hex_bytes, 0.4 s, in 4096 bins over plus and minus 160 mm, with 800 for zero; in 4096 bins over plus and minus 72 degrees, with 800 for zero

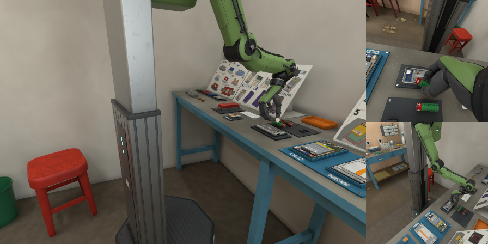R 397 262 759, 30 92 -25, -95 30 -4, 14, tips 15 33 124, 23 61 125, 7 61 126, -10 42 58. Base. Camera 319, 0 35 94, 100 0 0

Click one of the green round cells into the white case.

83F8F8863744709621FFF800800800800800800800800800800800800800800800
